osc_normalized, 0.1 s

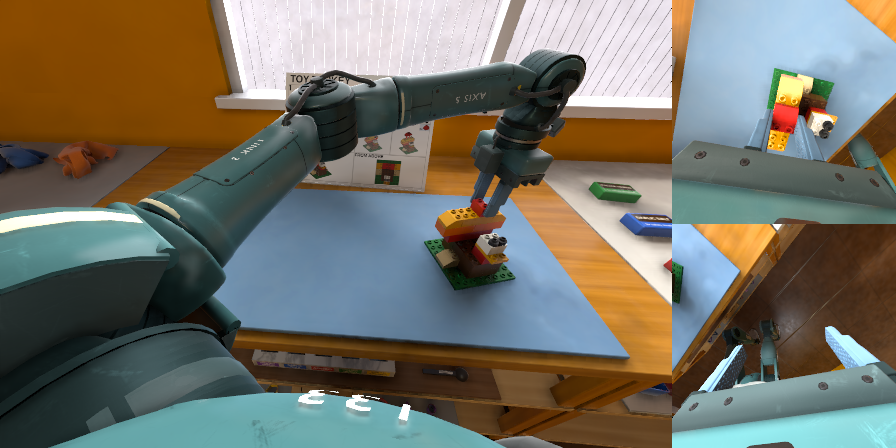R 359 -319 300, 0 0 -100, 0 -100 0, 110. L 569 67 130, 0 0 -100, -65 -76 -1, 30. Base. Head 38 41. Camera 96 52 415, 59 46 -66, 61 -79 0

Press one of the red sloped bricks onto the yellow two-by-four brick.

[0.000, 0.000, 0.000, 0.000, 0.000, 0.000, -1.00, 0.000, 0.000, 0.000, 0.000, 0.000, 0.000, 1.00, 0.000, 0.000, 0.000, 0.000, 0.000]
